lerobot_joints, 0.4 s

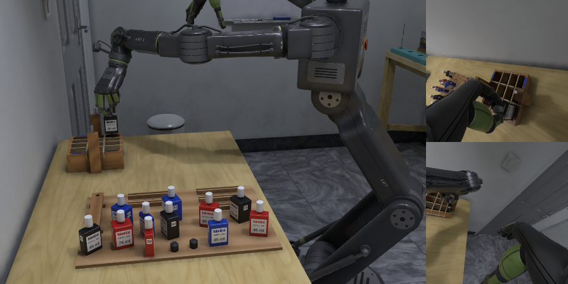R joints 116 10 -80 100 -99 100 -91, 424 52 386, 0 0 -100, 100 0 0, 96, tips 15 -12 123, 21 106 124, 4 106 125, -13 107 122, -28 104 102. L joints 87 23 -90 45 62 -94 104, 645 303 144, -3 -16 -99, -14 -98 16, 9, tips 15 -36 124, 23 -61 125, 7 -59 124, -10 -43 56, -22 -42 51. Torso joints 428. Base. Camera -165 1526 611, 33 -87 -37, -93 -36 0
{"right_j1.pos": 116.0, "right_j2.pos": 9.6, "right_j3.pos": -79.8, "right_j4.pos": 99.9, "right_j5.pos": -99.5, "right_j6.pos": 100.0, "right_j7.pos": -91.5, "right_grip.pos": 100, "right_thumb_x.pos": 15.0, "right_thumb_y.pos": -12.0, "right_thumb_z.pos": 123.1, "right_index_x.pos": 21.1, "right_index_y.pos": 105.7, "right_index_z.pos": 124.2, "right_middle_x.pos": 4.0, "right_middle_y.pos": 106.3, "right_middle_z.pos": 125.3, "right_ring_x.pos": -12.5, "right_ring_y.pos": 106.7, "right_ring_z.pos": 121.6, "right_little_x.pos": -28.1, "right_little_y.pos": 104.4, "right_little_z.pos": 102.2, "left_j1.pos": 87.1, "left_j2.pos": 22.9, "left_j3.pos": -90.2, "left_j4.pos": 45.0, "left_j5.pos": 62.0, "left_j6.pos": -94.3, "left_j7.pos": 103.7, "left_grip.pos": 9, "left_thumb_x.pos": 15.4, "left_thumb_y.pos": -36.3, "left_thumb_z.pos": 123.6, "left_index_x.pos": 23.3, "left_index_y.pos": -60.6, "left_index_z.pos": 124.8, "left_middle_x.pos": 6.6, "left_middle_y.pos": -59.3, "left_middle_z.pos": 124.4, "left_ring_x.pos": -10.0, "left_ring_y.pos": -43.4, "left_ring_z.pos": 56.1, "left_little_x.pos": -21.9, "left_little_y.pos": -41.7, "left_little_z.pos": 50.5, "t1.pos": 427.8, "forward.pos": 0.0, "left.pos": 0.0, "turn_left.pos": 0.0}

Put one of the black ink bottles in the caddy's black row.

{"right_j1.pos": 116.0, "right_j2.pos": 9.6, "right_j3.pos": -79.8, "right_j4.pos": 99.9, "right_j5.pos": -99.5, "right_j6.pos": 100.0, "right_j7.pos": -91.5, "right_grip.pos": 100, "right_thumb_x.pos": 14.9, "right_thumb_y.pos": -12.0, "right_thumb_z.pos": 123.1, "right_index_x.pos": 21.1, "right_index_y.pos": 105.6, "right_index_z.pos": 124.3, "right_middle_x.pos": 3.9, "right_middle_y.pos": 106.3, "right_middle_z.pos": 125.3, "right_ring_x.pos": -12.6, "right_ring_y.pos": 106.7, "right_ring_z.pos": 121.6, "right_little_x.pos": -28.2, "right_little_y.pos": 104.3, "right_little_z.pos": 102.2, "left_j1.pos": 86.1, "left_j2.pos": 22.7, "left_j3.pos": -90.5, "left_j4.pos": 45.1, "left_j5.pos": 61.2, "left_j6.pos": -93.5, "left_j7.pos": 103.4, "left_grip.pos": 0, "left_thumb_x.pos": 16.3, "left_thumb_y.pos": -44.4, "left_thumb_z.pos": 121.2, "left_index_x.pos": 22.7, "left_index_y.pos": -55.8, "left_index_z.pos": 123.4, "left_middle_x.pos": 6.4, "left_middle_y.pos": -55.9, "left_middle_z.pos": 123.0, "left_ring_x.pos": -10.3, "left_ring_y.pos": -42.7, "left_ring_z.pos": 56.0, "left_little_x.pos": -21.3, "left_little_y.pos": -40.9, "left_little_z.pos": 50.9, "t1.pos": 427.8, "forward.pos": 0.1, "left.pos": 0.0, "turn_left.pos": 0.0}
